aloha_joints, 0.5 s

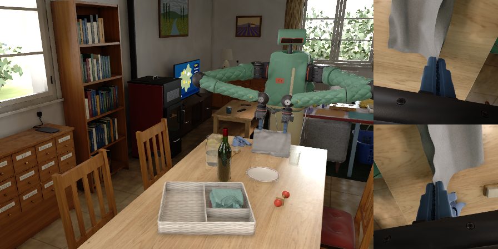R joints 86 42 -100 126 79 -81 -3, 579 -85 146, 0 0 -100, 100 -1 0, 2. L joints 89 41 -103 126 80 -79 -4, 580 80 145, 0 0 -100, -100 0 0, 2. Torso joints 699. Base. Camera 2655 321 811, -87 -40 -30, -42 91 0
[1.547, 0.707, -1.806, 2.201, 1.397, -1.379, -0.062, 0.02, 1.499, 0.725, -1.752, 2.208, 1.380, -1.422, -0.060, 0.02, 0.699, 0.000, 0.000, 0.000]

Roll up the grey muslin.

[1.466, 0.709, -1.876, 2.300, 1.187, -1.354, 0.078, 0.00, 1.414, 0.727, -1.821, 2.305, 1.171, -1.397, 0.072, 0.05, 0.701, 0.000, 0.000, 0.000]
